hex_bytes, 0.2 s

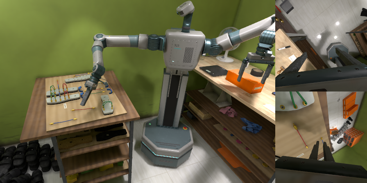R -348 719 1028, -40 80 -45, -3 -50 -87, 19. L 712 462 974, 0 100 0, -99 0 12, 128. Base. Camera 833, 2 51 86, 100 -4 0

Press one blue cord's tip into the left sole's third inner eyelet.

7718728AE7FE6FF693DAF800800800800800800000800800800
